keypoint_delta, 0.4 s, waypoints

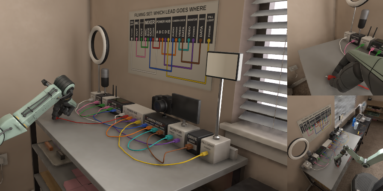R -431 391 1229, -51 85 14, 32 4 95, 0, tips 20 43 148, 22 70 150, 8 53 78, -14 50 69. Base. Camera 1217, 1 22 98, 100 -3 0

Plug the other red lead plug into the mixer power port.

R517461491502500520513500525t501506498i501494498m500501498r500500499 B500500500
